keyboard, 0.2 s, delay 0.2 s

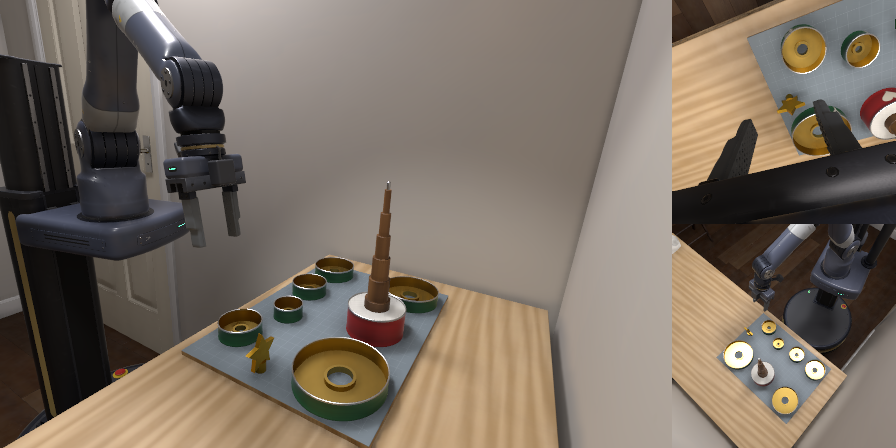R -179 181 524, 15 99 -9, 52 0 86, 59. Camera 1177, 2 28 96, 100 -6 0

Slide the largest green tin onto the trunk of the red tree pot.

> d33 f38 s25 k3 e7 l3 x28
